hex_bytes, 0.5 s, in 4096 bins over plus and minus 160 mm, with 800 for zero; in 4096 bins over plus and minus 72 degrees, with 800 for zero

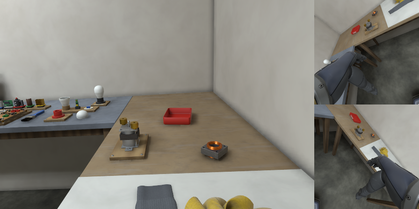R -527 97 317, 0 100 0, 94 0 34, 96, tips 15 -12 123, 21 106 124, 4 106 125, -13 107 122, -28 104 102. L -628 148 600, 0 100 0, -94 0 -34, 96, tips 15 12 123, 21 -106 124, 4 -106 125, -13 -107 122, -28 -104 102. Base. Camera 326, -2 26 97, 100 6 0

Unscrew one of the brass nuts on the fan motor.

80680D8048008008000008008008008008008008008008008008008008008008007FF7F07FD800800800000800800800800800800800800800800800800800800800BDF9EA752
